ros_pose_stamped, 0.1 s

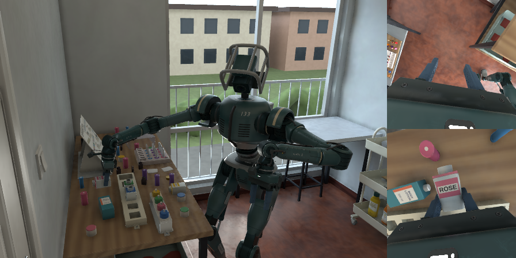R 583 -454 89, 16 -9 -98, -49 -87 0, 45. L 445 324 203, 26 5 -97, -31 -94 -13, 62. Base. Camera 1426 791 853, -74 -59 -32, -63 78 1
right_pose: {position: {x: 0.5834, y: -0.4538, z: 0.0892}, orientation: {x: 0.963, y: -0.253, z: 0.089, w: 0.022}}
right_gripper: {position: 0.0453}
left_pose: {position: {x: 0.4452, y: 0.3245, z: 0.2030}, orientation: {x: -0.978, y: 0.165, z: -0.124, w: 0.045}}
left_gripper: {position: 0.0624}
base: {forward: 0.0000, left: 0.0000, turn_left: 0.000}

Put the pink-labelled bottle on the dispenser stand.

right_pose: {position: {x: 0.5832, y: -0.4535, z: 0.1401}, orientation: {x: 0.963, y: -0.252, z: 0.087, w: 0.022}}
right_gripper: {position: 0.0300}
base: {forward: -0.0001, left: -0.0002, turn_left: 0.000}
